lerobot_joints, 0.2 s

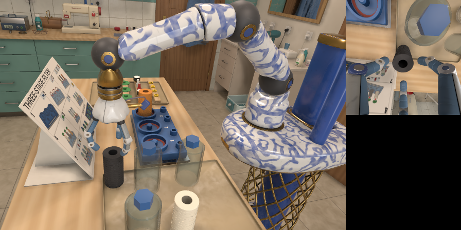R joints -26 49 -29 67 23 69 -67, 629 104 151, 0 -1 -100, 43 90 -1, 71, tips 0 -43 146, 38 22 146, -38 22 146. Torso joints 592. Base. Camera 644 649 552, -28 -83 -49, -96 27 9
{"j1.pos": -26.1, "j2.pos": 49.2, "j3.pos": -28.9, "j4.pos": 67.5, "j5.pos": 22.7, "j6.pos": 68.8, "j7.pos": -67.0, "grip.pos": 50, "thumb_x.pos": 0.0, "thumb_y.pos": -43.4, "thumb_z.pos": 146.3, "index_x.pos": 37.7, "index_y.pos": 21.8, "index_z.pos": 146.5, "middle_x.pos": -37.5, "middle_y.pos": 21.8, "middle_z.pos": 146.2, "t1.pos": 591.5, "forward.pos": 0.0, "left.pos": 0.0, "turn_left.pos": 0.0}

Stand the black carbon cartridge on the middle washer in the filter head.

{"j1.pos": -26.3, "j2.pos": 50.7, "j3.pos": -29.2, "j4.pos": 68.2, "j5.pos": 23.9, "j6.pos": 66.9, "j7.pos": -65.8, "grip.pos": 50, "thumb_x.pos": 0.0, "thumb_y.pos": -43.7, "thumb_z.pos": 146.4, "index_x.pos": 38.1, "index_y.pos": 22.1, "index_z.pos": 146.5, "middle_x.pos": -37.8, "middle_y.pos": 22.1, "middle_z.pos": 146.3, "t1.pos": 591.9, "forward.pos": 0.0, "left.pos": 0.1, "turn_left.pos": 0.0}
